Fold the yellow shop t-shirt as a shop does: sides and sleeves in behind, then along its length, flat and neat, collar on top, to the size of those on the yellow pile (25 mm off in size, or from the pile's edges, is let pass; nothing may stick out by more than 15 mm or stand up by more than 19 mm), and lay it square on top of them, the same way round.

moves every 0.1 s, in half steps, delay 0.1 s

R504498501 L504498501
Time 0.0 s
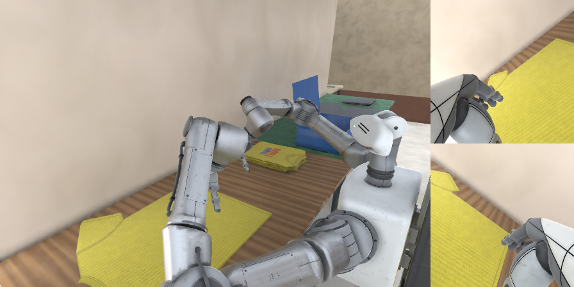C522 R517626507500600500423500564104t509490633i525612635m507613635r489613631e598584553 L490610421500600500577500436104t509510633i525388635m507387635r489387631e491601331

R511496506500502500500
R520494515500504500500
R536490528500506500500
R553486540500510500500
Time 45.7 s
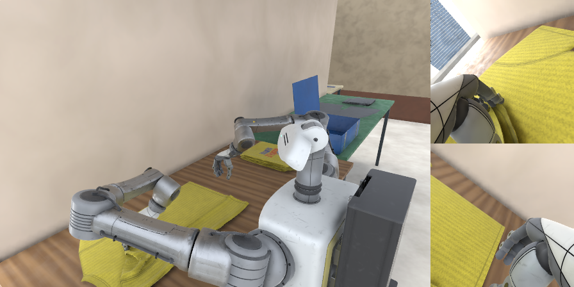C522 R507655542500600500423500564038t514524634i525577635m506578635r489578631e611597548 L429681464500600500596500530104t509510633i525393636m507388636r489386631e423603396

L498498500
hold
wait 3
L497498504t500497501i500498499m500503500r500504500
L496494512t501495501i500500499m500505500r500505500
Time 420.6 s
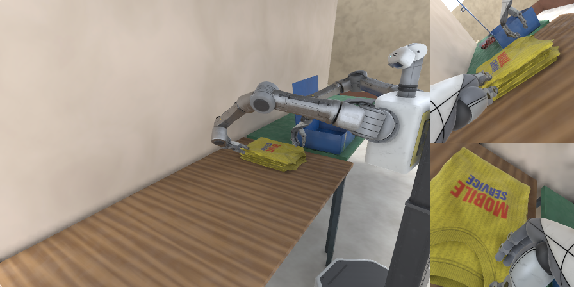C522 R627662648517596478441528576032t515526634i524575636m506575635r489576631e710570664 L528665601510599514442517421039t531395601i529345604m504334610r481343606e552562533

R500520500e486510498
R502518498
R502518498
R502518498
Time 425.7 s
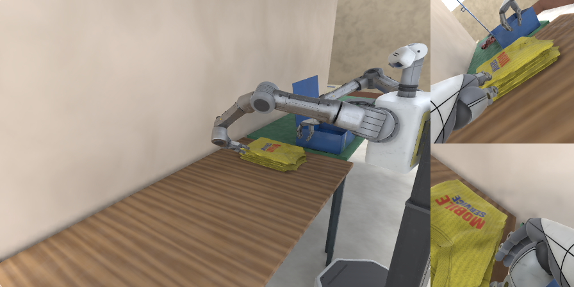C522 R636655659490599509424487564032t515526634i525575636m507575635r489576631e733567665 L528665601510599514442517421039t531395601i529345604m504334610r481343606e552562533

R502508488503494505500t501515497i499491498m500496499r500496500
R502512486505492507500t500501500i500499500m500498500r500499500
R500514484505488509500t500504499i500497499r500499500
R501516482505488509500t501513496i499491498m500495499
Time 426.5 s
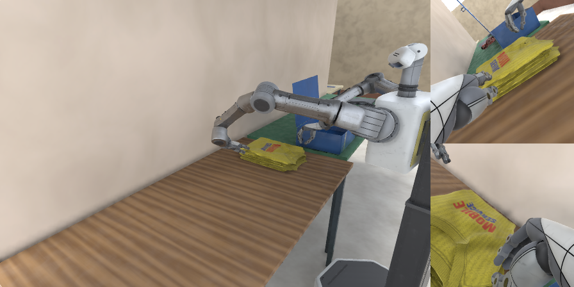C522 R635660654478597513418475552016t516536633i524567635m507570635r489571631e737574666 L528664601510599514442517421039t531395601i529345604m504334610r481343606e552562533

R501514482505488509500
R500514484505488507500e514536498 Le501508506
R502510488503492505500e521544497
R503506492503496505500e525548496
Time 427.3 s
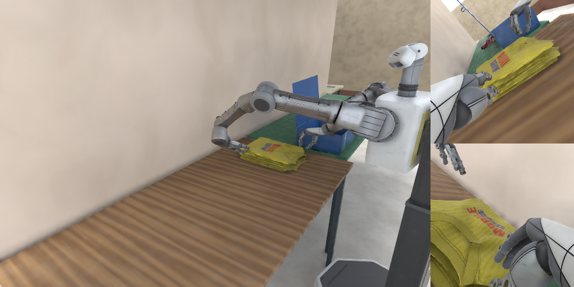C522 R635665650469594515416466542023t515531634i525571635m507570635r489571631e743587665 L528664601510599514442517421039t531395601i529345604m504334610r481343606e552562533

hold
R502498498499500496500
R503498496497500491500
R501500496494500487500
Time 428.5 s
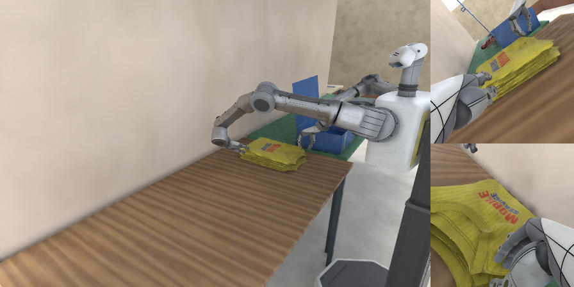C522 R636667648497600501410496544023t515531634i525571635m507570635r489571631e731575666 L528665601510599514442517421039t531395601i529345604m504334610r481343606e552562533

R501502496491500482500
R503500496492500485500
R502502498496500489500
R502508498
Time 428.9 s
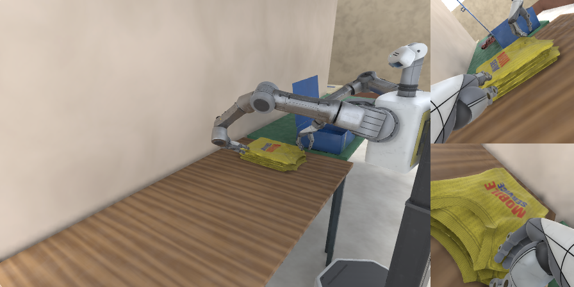C522 R636668648510599495411512544023t515531634i525571635m507570635r489571631e725571666 L528665601510599514442517421039t531395601i529345604m504334610r481343606e552562533

R503516496
R502518498
R502514500500500500500
R502510498
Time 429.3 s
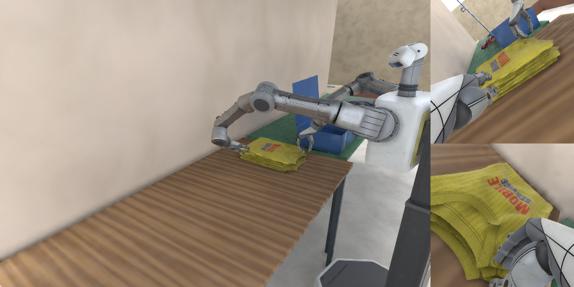C522 R636670647512599494411514544023t515531634i525571635m507570635r489571631e724573666 L528664601510599514442517421039t531395601i529345604m504334610r481343606e552562533

R502506498
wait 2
R504502499i499500501m500501501
R506502501
R508502503
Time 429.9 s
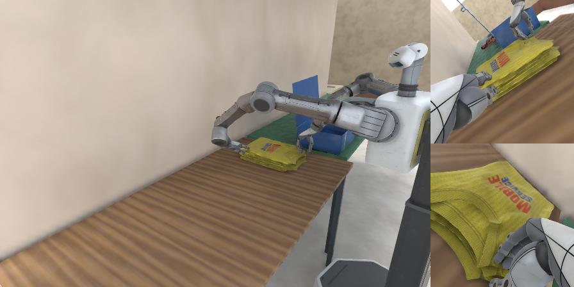C522 R636672648512599494411514544023t515531634i525570635m507570635r489571631e724574666 L528665601510599514442517421039t531395601i529345604m504334610r481343606e552562533

R510502503
R511502506
R511502506i500501500m500501500
R510502503
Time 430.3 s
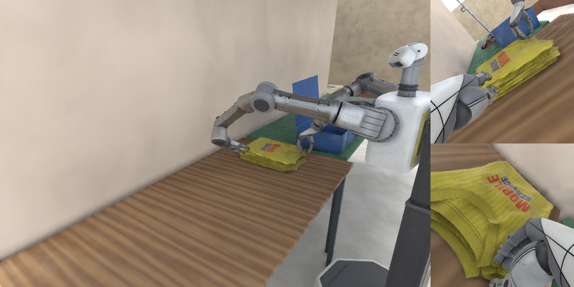C522 R637672648512599494411514544023t515531634i524570636m507570635r489571631e725574666 L528665601510599514442517421039t531395601i529345604m504334610r481343606e552562533

R510502503
R508502503
R508502503
hold
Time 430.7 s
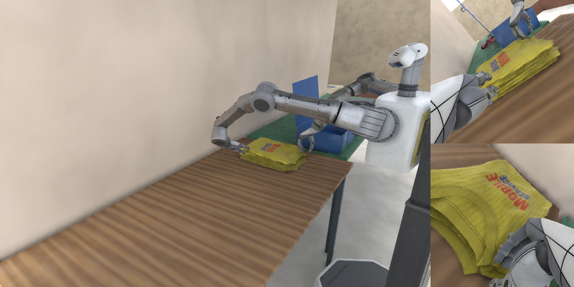C522 R638672649512599494411514544024t515531634i525571635m507571635r489571631e726573666 L528665601510599514442517421039t531395601i529345604m504334610r481343606e552562533

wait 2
Ri501500500
hold
R504496499
R504492499
R502484498m500499500
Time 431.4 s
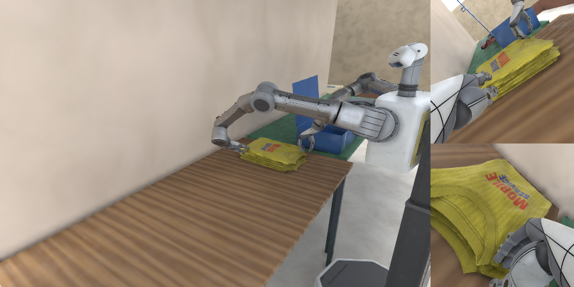C522 R639671649512599494411514544024t515530634i526571635m507571635r489571631e727573666 L528665601510599514442517421039t531395601i529345604m504334610r481343606e552562533

R500480498i499500500
R502480500
R502480502
R501474506e498482498
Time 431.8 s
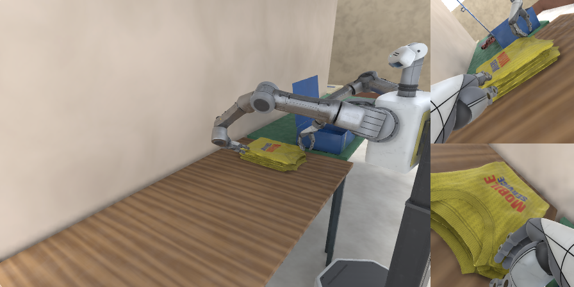C522 R639668650513599494411514544024t515530634i525571635m507570635r489571631e728571666 L528664601510599514442517421039t531395601i529345604m504334610r481343606e552562533

R501470508
R500468510500504502500
R500470512502508502500
R500472514504510503500
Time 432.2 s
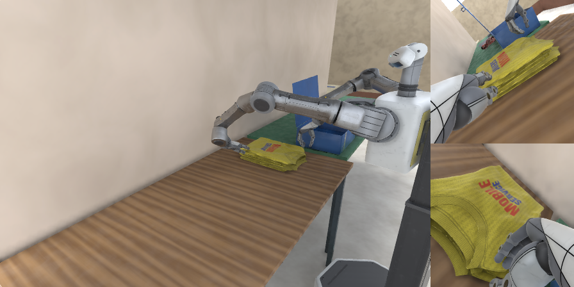C522 R639662652512599494412513545024t515530634i525571635m507570635r489571631e729567665 L528665601510599514442517421039t531395601i529345604m504334610r481343606e552562533

R500472516503512505500
R499472520501512504500
R499474522501510504500
R498478524503510505500
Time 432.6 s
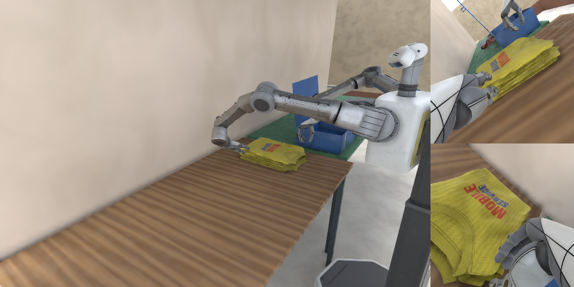C522 R638657656509599495415510552024t515530634i525571635m507570635r489571631e731564665 L528665601510599514442517421039t531395601i529345604m504334610r481343606e552562533

R499480522504510503500
R500486516502508502500
R499490510
R501496504
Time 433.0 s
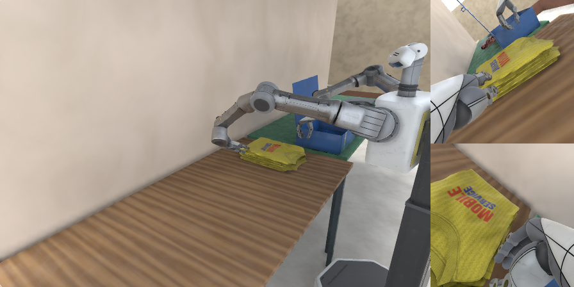C522 R638653661506600496419507558024t515530634i525571635m507570635r489571631e733563665 L528664601510599514442517421039t531395601i529345604m504334610r481343606e552562533

R502498500
hold
hold
R501500494502500502500
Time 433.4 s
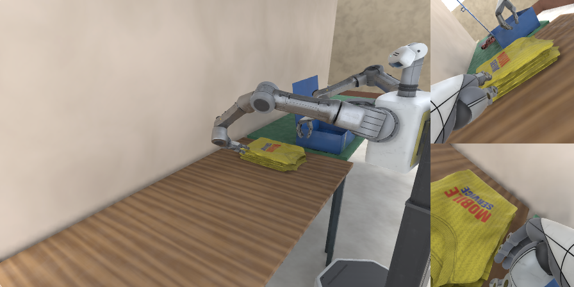C522 R637652661506600496419507559024t515530634i525571635m507570635r489571631e733562665 L528665601510599514442517421039t531395601i529345604m504334610r481343606e552562533

R502502488503498505500
R503504480503494505500
R504508476503492507500
R504514476505490509500
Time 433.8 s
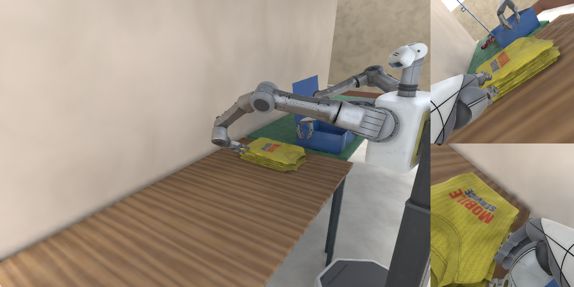C522 R637653659504600497418504557024t515530634i525571635m507570635r489571631e733563665 L528665601510599514442517421039t531395601i529345604m504334610r481343606e552562533

R504518476507490509500
R501520478507490509500
R499522480505490509500
R501526482505488509500
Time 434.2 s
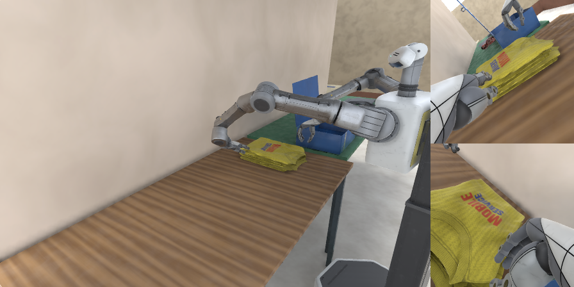C522 R637657655497600502414497551024t515530634i525571635m507570635r489571631e735567665 L528664601510599514442517421039t531395601i529345604m504334610r481343606e552562533

R500528486505490509500
R500530488505494509500
R497530491505496509500
R499526494
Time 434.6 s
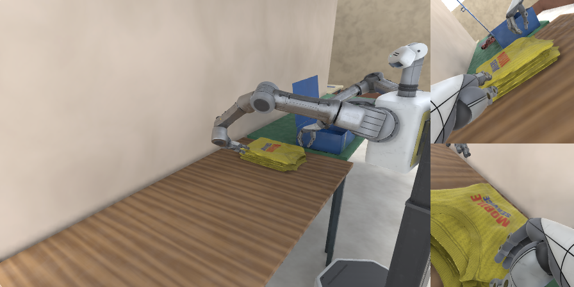C522 R636664652490599505411489544024t515530634i525571635m507570635r489571631e736573666 L528664601510599514442517421039t531395601i529345604m504334610r481343606e552562533

R499520494501500504500
R501518496e492516501
R502518498
R502516498
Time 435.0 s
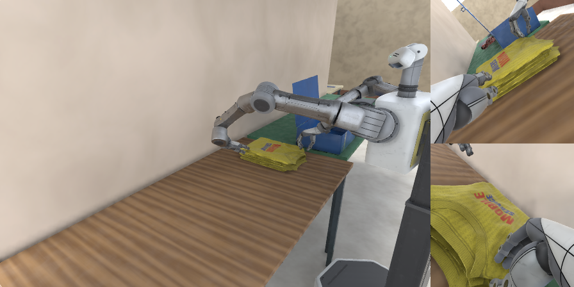C522 R636668651487599506411486544024t515530634i525571635m507570635r489571631e736578666 L528665601510599514442517421039t531395601i529345604m504334610r481343606e552562533

R502512498
R502510498
R500508500
hold
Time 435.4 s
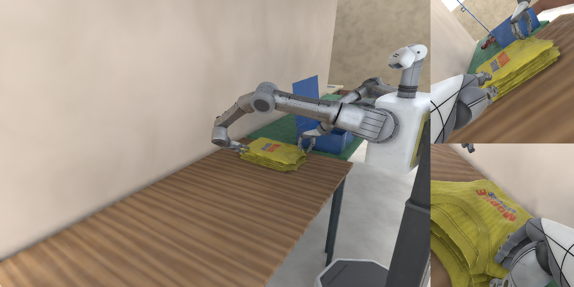C522 R636672651487599506411486544024t515530634i525571635m507570635r489571631e735580666 L528664601510599514442517421039t531395601i529345604m504334610r481343606e552562533

R502500498
Rm500501500
hold
Rt500501500i500498500m500499500r500499500
R500502498503500505500t501504500i500495500m500496500r500495500
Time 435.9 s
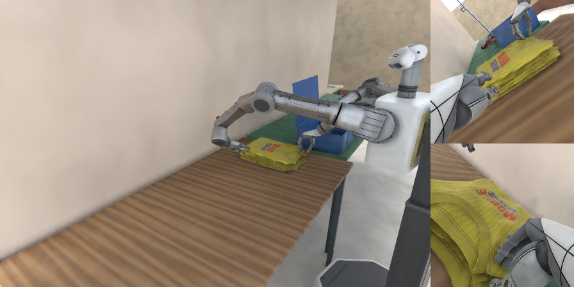C522 R636672651487599506411486544024t515530634i525571635m507570635r489571631e735581666 L528665601510599514442517421039t531395601i529345604m504334610r481343606e552563533

R500502498505500509500i500495500
R500500500505500509500t501504500i500494500m500496500r500495500
R500500500503500507500t501503501i500494500m500496501r500495500
R498498502503500507500t501503500i500494499m500496500r500495500
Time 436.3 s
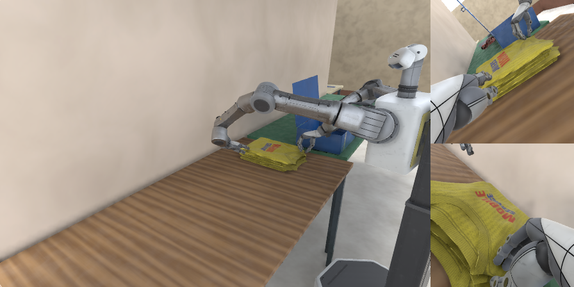C522 R636672651483598508412481543016t516534634i525566636m507567635r489566631e737583666 L528665601510599514442517421039t531395601i529345604m504334610r481343606e552563533

R496500501503500507500t501505500i500494500m500495500r500495500
R496500501503500509500t501507500i500495500m500494500r500495500
R495502503504500511500t501508499i500495500m500495500r500495500
R495502503506500511500t501508499i500494499m500495500r500495500
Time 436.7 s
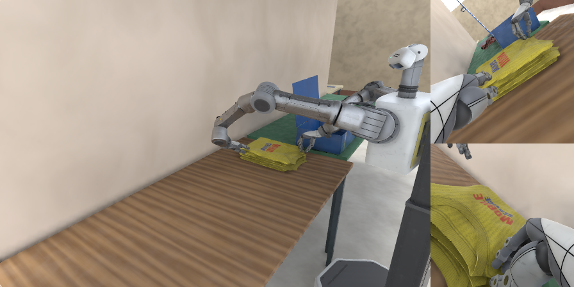C522 R635672652479597510413477543010t516534635i525560636m507562635r489560631e738586666 L528664601510599514442517421039t531395601i529345604m504334610r481343606e552563533

R496500499505500509500t501508499i500494499m500494500r500495500
R496500497505500509500m500494500r500495500e523548493
R498500500505500509500t501508499m500494499e534568487
Rt501508499
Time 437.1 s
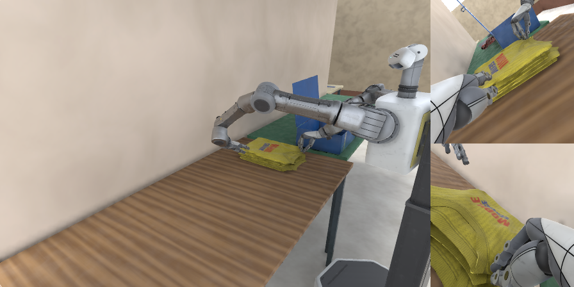C522 R633672652472595514415469542000t517541635i525553635m507555636r489553632e742592665 L528665601510599514442517421039t531395601i529345604m504334610r481343606e552563533

Rt501509499
Rt501511497i498496499m500497499
Rt503524490i496488495m499493497
Rt505536482i494480490m499490494
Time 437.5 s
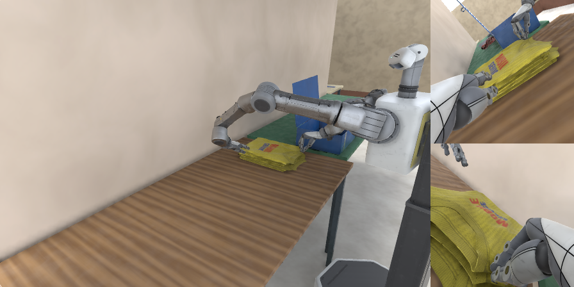C522 R633672652470594515415466541000t517543636i526554636m507552636r489551631e745597664 L528664601510599514442517421039t531395601i529345604m504334610r481343606e552563533

Rt505538480i495479490m499490494
Rt504534483i495481490m498492495
Rt503525489i496485493m499495497
Rt501515494i496488495m501501501
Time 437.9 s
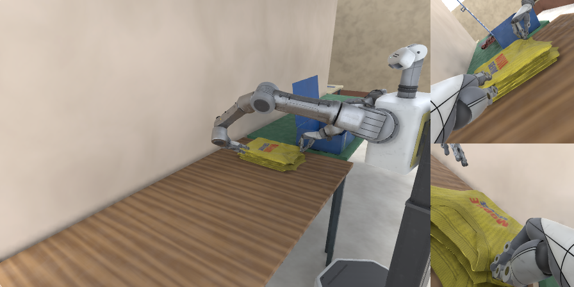C522 R633672653470594515415466541000t518548634i526554636m505545632r489551631e745597664 L528665601510599514442517421039t531395601i529345604m504334610r481343606e552563533

Rt501515494
Rt502519492i501482493m500500501
Rt502520491m500499499
Rt501515494i498486494m500501500
Rt501515494i499485494
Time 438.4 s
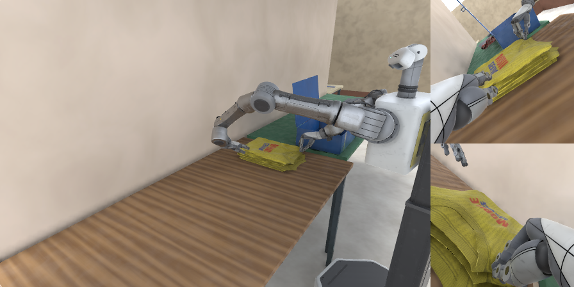C522 R633672653470594515415466541000t518548634i523557637m506545633r489551631e745597664 L528664601510599514442517421039t531395601i529345604m504334610r481343606e552563533

R500494500t502517493i498484494m501500500
R500490500t501515494i497486495
R502486498t501515494
R502480498t502519492i496484494m499499500
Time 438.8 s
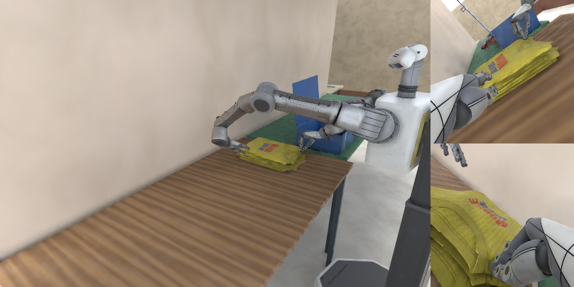C522 R633671653470594515415466541000t518549634i526556636m506546633r489551631e745596664 L528664601510599514442517421039t531395601i529345604m504334610r481343606e552563533

R500480498500502500500t502522490i494484493m499498499
R500484498498504498500t503525488i493482492m499497498
R500482498497506493500t503528486i495479491m500497498
R498478500496508489500t499497501i501497499m501510503r500504500
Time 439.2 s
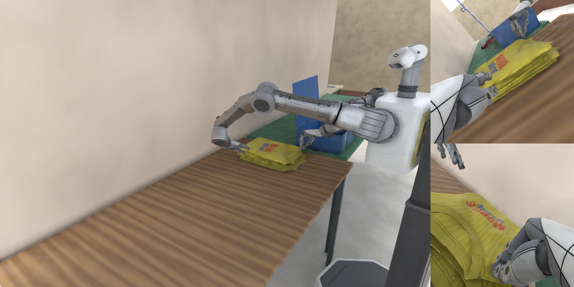C522 R633668653470594515416466542000t518549634i523557637m506545632r489551631e745594664 L528664601510599514442517421039t531395601i529345604m504334610r481343606e552563533

R498474500494508487500
R498474500492508487500t499496500i500499499
R502474500492510487500t500498500
R504476499492510487500t500500499i499495498m500505503
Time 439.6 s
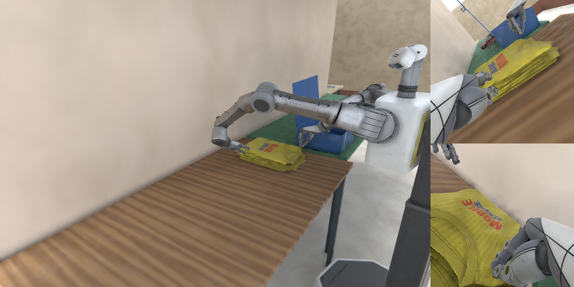C522 R633664653478597513416475548000t518549634i525558637m506549632r489554631e741588665 L528665601510599514442517421039t531395601i529345604m504334610r481343606e552563533

R506476499490510488500
R508478501490510488500
R512478502492510487500
R512478502492510487500i499496499
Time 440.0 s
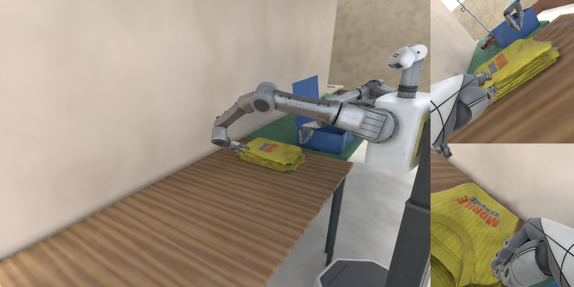C522 R634659653489599506419488557000t518549633i526558636m506549632r489555631e738582666 L528665601510599514442517421039t531395601i529345604m504334610r481343606e552563533

R514480502492508487500m500506503
R516484500492508489500
R514486500493508491500
R510490500495506493500m499506503
